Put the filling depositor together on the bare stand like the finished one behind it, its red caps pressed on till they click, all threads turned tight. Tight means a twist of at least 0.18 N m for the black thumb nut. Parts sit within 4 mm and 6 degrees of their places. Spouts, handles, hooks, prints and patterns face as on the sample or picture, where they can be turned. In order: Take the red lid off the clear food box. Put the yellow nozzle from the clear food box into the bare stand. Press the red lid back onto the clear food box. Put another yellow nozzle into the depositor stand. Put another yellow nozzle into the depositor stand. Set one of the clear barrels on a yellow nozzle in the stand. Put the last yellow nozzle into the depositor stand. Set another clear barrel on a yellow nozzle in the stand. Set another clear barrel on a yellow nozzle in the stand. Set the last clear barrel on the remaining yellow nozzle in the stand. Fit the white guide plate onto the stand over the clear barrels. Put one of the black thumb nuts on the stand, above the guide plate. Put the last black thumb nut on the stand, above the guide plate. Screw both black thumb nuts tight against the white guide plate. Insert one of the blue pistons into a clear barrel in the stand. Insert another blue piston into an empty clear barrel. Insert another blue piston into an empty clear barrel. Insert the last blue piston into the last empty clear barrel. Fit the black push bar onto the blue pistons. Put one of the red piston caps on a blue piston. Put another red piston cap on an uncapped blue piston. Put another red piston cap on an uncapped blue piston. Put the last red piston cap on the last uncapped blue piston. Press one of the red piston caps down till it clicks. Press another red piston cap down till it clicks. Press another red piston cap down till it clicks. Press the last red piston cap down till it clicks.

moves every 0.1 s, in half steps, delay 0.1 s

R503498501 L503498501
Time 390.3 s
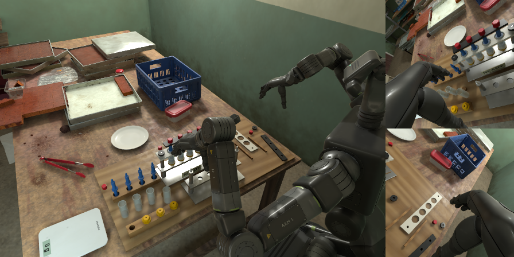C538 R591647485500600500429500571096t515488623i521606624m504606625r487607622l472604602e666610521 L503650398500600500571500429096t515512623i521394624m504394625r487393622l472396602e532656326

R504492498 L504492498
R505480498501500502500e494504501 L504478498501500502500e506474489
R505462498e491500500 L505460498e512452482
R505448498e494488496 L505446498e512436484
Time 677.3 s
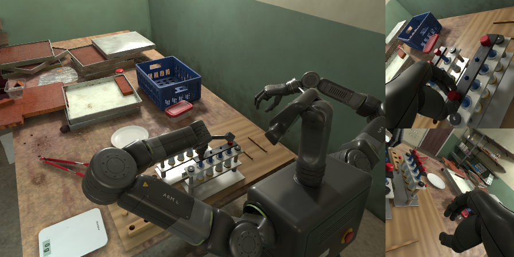C538 R580654482466594506407466517030t515524624i523569625m507569625r490540566l479539560e683634437 L509666420501600504500504400017t515469625i524437626m506438626r490459560l478459554e457601336

Lt500503500i500497500m500497500
Lt500506500i500495500m500494500r500500502l500500502
Lt500505500r500500503
Lt500503500r500500503l500500503
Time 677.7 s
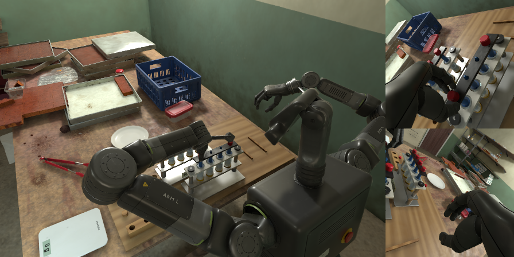C538 R580654482466594506407466517030t515524624i523569625m507569625r490540566l479539560e683634437 L509667420501600504500504400027t515474625i524432626m506433626r490459561l478460555e457601336

hold
Lr500500502l500500502
Lr500500502
L494484496t500501500i499499500m500499500
L483460497501502502500r500501501l501501501
L457460497501508502500r500501501
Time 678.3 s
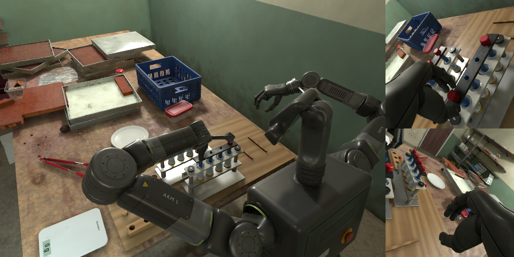C538 R580654482466594506407466517030t515524624i523569625m507569625r490540566l479539560e683634437 L509666420501600504500504400030t515476625i524431626m506430626r490459565l478460558e457601336

L421488495500514500500
L397520495499520498500l500501501e466560443
L386536495500520500500e468566448
L389542496501520502500e474562457
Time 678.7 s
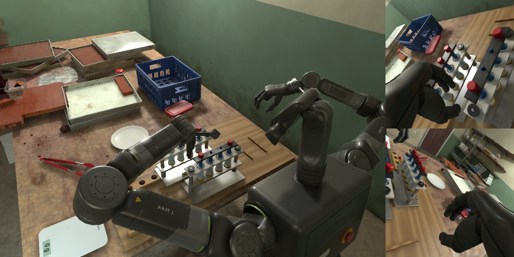C538 R580654482466594506408466517030t515524624i523569625m507569625r490540566l479539560e682634437 L496663420501600504492504400032t515476625i523430626m506430626r490460566l479461559e453607326

L393544495501520502500e478560466
L393546495501522502500e483556477
L394546497501520502500e486550484
L395550496501520502500e489546494
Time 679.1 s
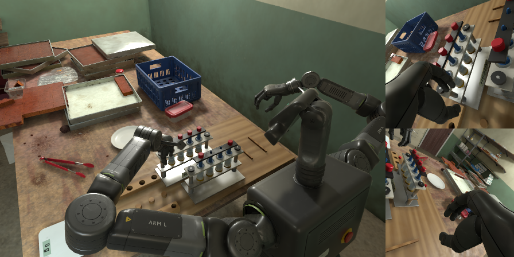C538 R580654482466594506408466517030t515524624i523569625m507569625r490540566l479539560e683634437 L474672420502600504478504403032t515476625i523430626m506430626r490460566l479461560e448619319

L398550497501520502500e488540503
L397552495501520502500e492536512
L397554495501520502500
L398556497501520502500
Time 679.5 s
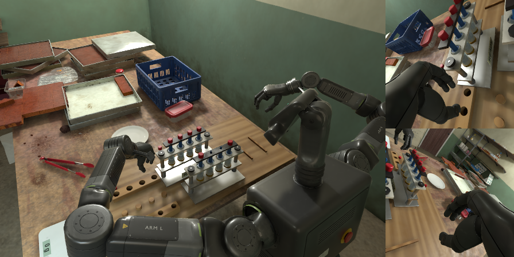C538 R580654482466594506407466517030t515524624i523569625m507569625r490540566l479539560e683634437 L453682419502600504465504406032t515476625i523430626m506430626r490460566l479461560e446628319

L399556499501520502500
L403558497501518502500
L403562497501518502500
L411568496499516503500e504542573
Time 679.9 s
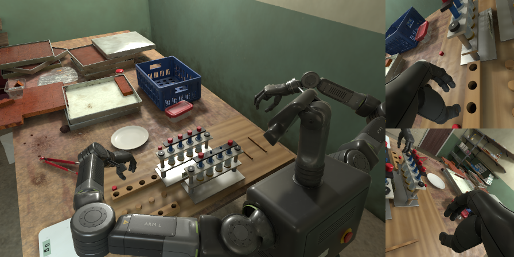C538 R580654482466594506407466517030t515524624i523569625m507569625r490540566l479539560e683635437 L433694419503600504453504412032t515476625i523430626m506430626r490460566l479461560e445636326

L427574497499514503500e508544577
L449562498501510502500e510540563
L475534498
hold
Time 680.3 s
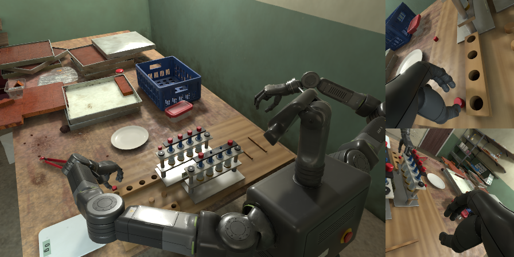C538 R580654482467594506407466517030t515524624i523569625m507569625r490540566l479539560e683635437 L418709418503600503444504417032t515476625i523430626m506430626r490460566l479461560e447645340

hold
hold
L499516498
L499530498498500501500t500497500i500504500m500504500
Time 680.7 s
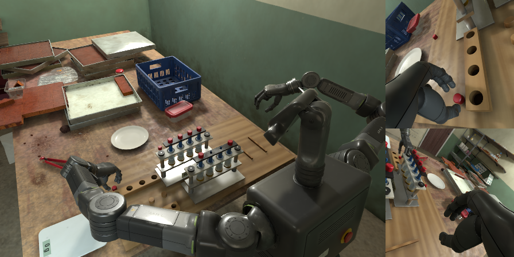C538 R580654482466594506407466517030t515524624i523569625m507569625r490540566l479539560e683635437 L417709418502600504444504417032t515476625i523430626m506430626r490460566l479461560e447645341

L501530497t500494500i500506500m500506500e504526509
L502516499i500506500m500506500
Lt500495500i500506500m500506500
Lt500496499i500503499m500503499
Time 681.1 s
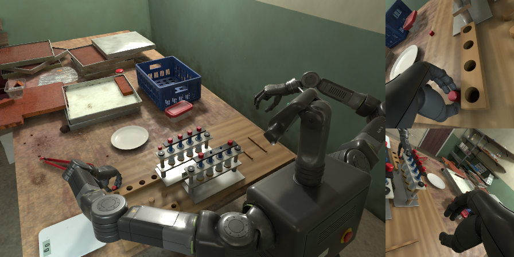C538 R580654482466594506407466517030t515524624i523569625m507569625r490540566l479539560e683634437 L417715418502600503444503417022t515472625i523435626m506435626r490460566l479461560e447649342

Lt502484495i499509497m500508496r500500498l500499498
Lt502478492i499511496m500511495r500500497l501500497
Lt502479493i499511497l501499497
L506478499t502478492i498513496m500511496r500500497l501499497
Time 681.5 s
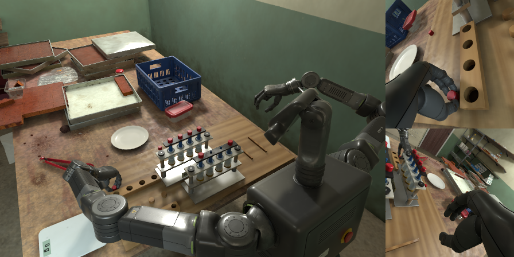C538 R580654482466594506407466517030t515524624i523569625m507569625r490540566l479539560e683634437 L417715418502600503444503417013t515467623i524439625m506440624r490460564l479461558e447649342

L514444498500498500500t502479492i498512496m499510496r500500497
L533416501500494500500t502483494i498509497m499508497r500500497l500500498
L555406502500490500500t502487496i498507498m500506498r500500497l500500498
L577410505500488500500t501490497i498506498m500504498l500500498e494444442
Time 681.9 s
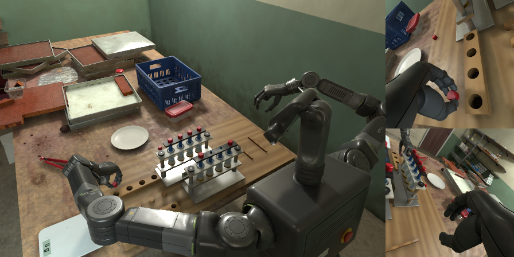C538 R580654482467594506407466517030t515524624i523569625m507569625r490540566l479539560e683634437 L420706418502600503445503416012t515467624i524439625m506440625r490460561l479460555e446645337

L586416506500486500500t501493498i499505498m500503498r500499497l500499498
L595424506500486500500t500495499i499504499m500502499l500499498
L599428507502484499500t500496499i499503499
L603434505501484497500t501493498i499504499m500503499r499498499
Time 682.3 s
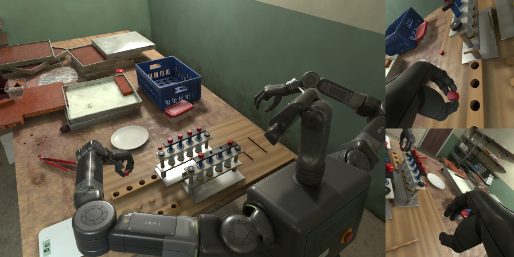C538 R580654482466594506407466517030t515524624i523569625m507569625r490540566l479539560e683634437 L436690420501600503453503412014t515468624i524439625m506439625r491459557l479459552e445635326

L604436507499482498500e506460478
L605440506499482498500l500499499e505456491
L608442507500482500500t501492498i499505499
L608446507499482498500t501491498
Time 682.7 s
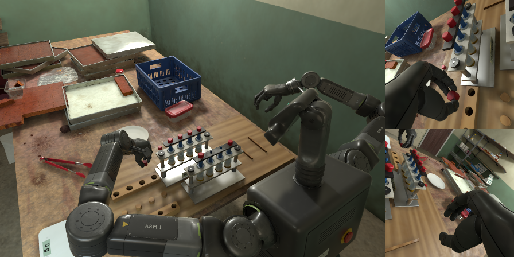C538 R580654482466594506407466517030t515524624i523569625m507569625r490540566l479539560e683634437 L459676422501600503466503406014t515468624i524439625m506439625r490457556l478458551e447625321

L611446508499482498500i499506498
L611450508501482497500t501492498e516446526
L612452507502482499500t501494498i500504498
L614456506500480500500t501495498i500503499m500502499
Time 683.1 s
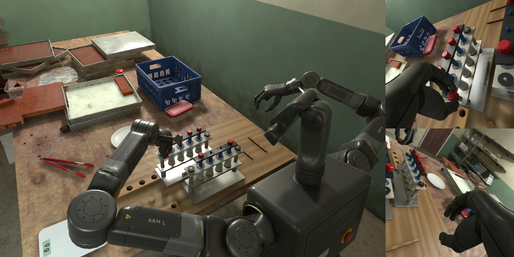C538 R580654482466594506407466517030t515524624i523569625m507569625r490540566l479539560e683634437 L478667423501600503476503403014t515468624i523439625m506439625r490457556l478458551e449618324

L614458506499480498500l500500501
L614466506499480498500t501492498i499505499m500503499
L617472507501480497500t501487496i498508498m500506498e548428564
L608492507502482499500t501483495i498509497m500507497
